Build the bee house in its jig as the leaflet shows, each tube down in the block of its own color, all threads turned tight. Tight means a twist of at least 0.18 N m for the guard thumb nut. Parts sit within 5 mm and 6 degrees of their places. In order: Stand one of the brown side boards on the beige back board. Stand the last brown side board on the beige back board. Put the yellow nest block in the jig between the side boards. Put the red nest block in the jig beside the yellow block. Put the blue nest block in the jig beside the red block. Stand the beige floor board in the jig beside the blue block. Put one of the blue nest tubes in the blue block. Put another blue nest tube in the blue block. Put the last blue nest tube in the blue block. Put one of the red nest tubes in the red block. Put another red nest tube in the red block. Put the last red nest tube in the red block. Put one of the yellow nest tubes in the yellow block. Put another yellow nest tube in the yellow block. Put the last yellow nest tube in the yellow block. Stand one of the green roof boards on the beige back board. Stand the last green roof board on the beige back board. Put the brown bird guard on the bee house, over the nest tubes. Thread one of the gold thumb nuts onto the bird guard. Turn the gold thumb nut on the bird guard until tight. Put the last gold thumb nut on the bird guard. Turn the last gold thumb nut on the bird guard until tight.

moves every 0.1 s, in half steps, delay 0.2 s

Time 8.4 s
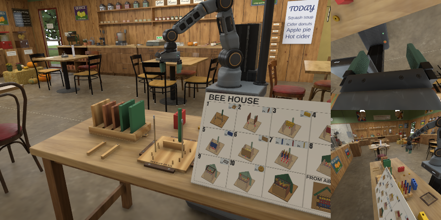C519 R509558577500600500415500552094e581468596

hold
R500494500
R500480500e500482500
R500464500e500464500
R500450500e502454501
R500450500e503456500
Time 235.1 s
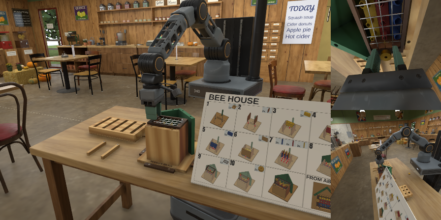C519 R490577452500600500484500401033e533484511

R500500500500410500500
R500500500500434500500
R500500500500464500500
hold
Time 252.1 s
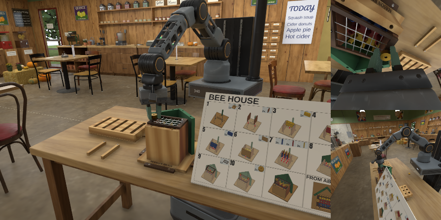C519 R490578452500600500401500487023e533485510

R499500502500556500500
R499500502500556500500
R499500502500556500500
R500500500500556500500
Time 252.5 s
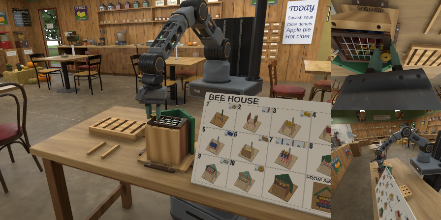C519 R490578452500600500404500527023e533485510

R500500500500554500500
R500500500500542500500
R500500500500496500500
hold
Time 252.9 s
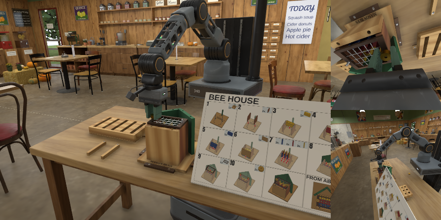C519 R490578452500600500420500560023e533485510

hold
hold
hold
R500500500500510500500
R500500500500520500500
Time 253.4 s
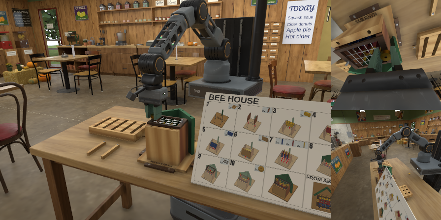C519 R490578452500600500415500553023e533485510

R500500500500524500500
R500500500500524500500
R500500500500516500500
hold
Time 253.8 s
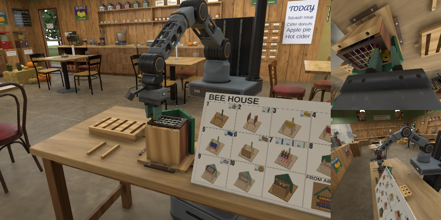C519 R490578452500600500422500563023e533485510

hold
R500500500500502500513
hold
hold
hold
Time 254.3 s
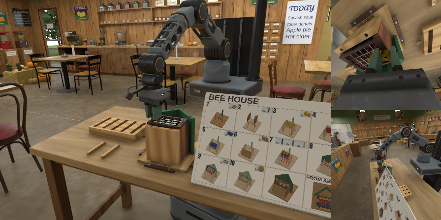C519 R490578452500600500425500567023e533485510

hold
hold
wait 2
R500488500
R500472500
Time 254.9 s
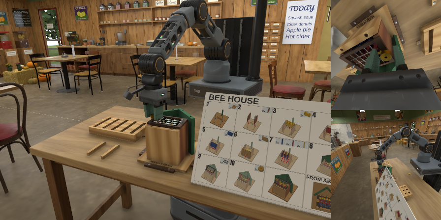C519 R490578452500600500426500567036e533485510

R501454503
R505444507
R515450522
R524468539
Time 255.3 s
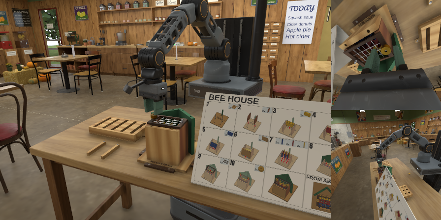C519 R490569452500600500426500567036e535481513

R530492549
R530510549
R524514539
R516510525
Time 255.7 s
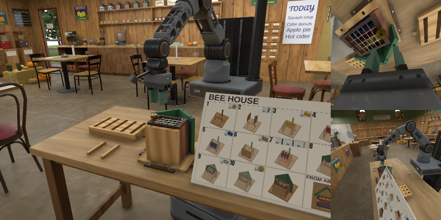C519 R495566460500600500426500567036e538474518

R508504511
R503502504
hold
hold
